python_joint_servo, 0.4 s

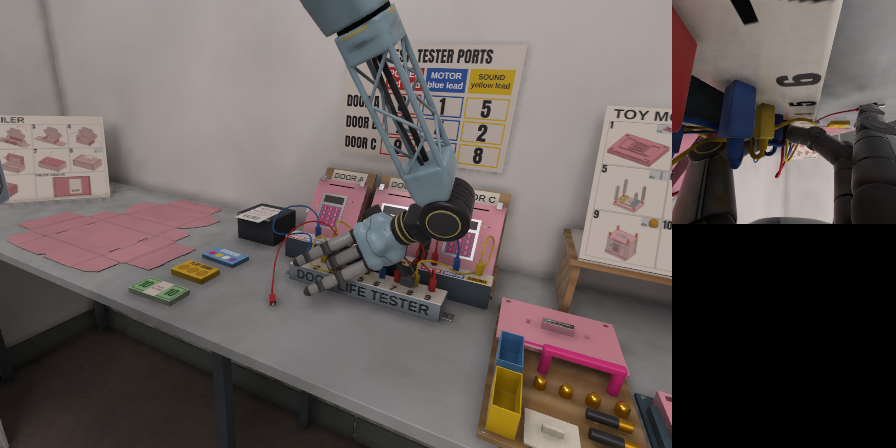R joints -40 71 -20 83 -99 -74 -61, 596 514 55, -44 66 -61, -83 -55 1, 5, tips 0 -15 157, 30 105 172, 0 13 160, -30 95 176. Torso joints 590. Base. Camera 375 -187 402, 27 90 -34, 96 -27 5
arm.servo_j([-0.697, 1.242, -0.346, 1.444, -1.736, -1.287, -1.063])
arm.gripper.move(0.005)
arm.move_thumb(0.000, -0.015, 0.157)
arm.move_index(0.030, 0.105, 0.172)
arm.move_middle(0.000, 0.013, 0.160)
arm.move_ring(-0.030, 0.095, 0.176)
torso.move(0.590)
base.move(0.000, 0.000, 0.000)

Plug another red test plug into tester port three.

arm.servo_j([-0.692, 1.214, -0.316, 1.548, -1.606, -1.192, -1.087])
arm.gripper.move(0.000)
arm.move_thumb(0.000, 0.000, 0.149)
arm.move_index(0.030, 0.107, 0.171)
arm.move_middle(0.000, -0.014, 0.143)
arm.move_ring(-0.030, 0.094, 0.176)
